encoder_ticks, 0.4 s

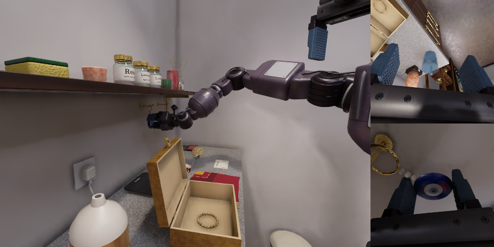R joints 67 97 -104 88 -11 -51 -2, 553 -775 262, 68 -73 -9, -59 -47 -66, 57. L joints 107 37 -65 99 -67 100 -92, 457 -41 470, 0 0 -100, 0 100 0, 94. Torso joints 329. Camera 829 89 390, -47 -87 -15, -88 47 1
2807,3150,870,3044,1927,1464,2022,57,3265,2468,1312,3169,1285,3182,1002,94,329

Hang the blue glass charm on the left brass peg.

2807,3149,870,3043,1933,1465,2019,80,3265,2468,1312,3169,1285,3182,1002,94,329
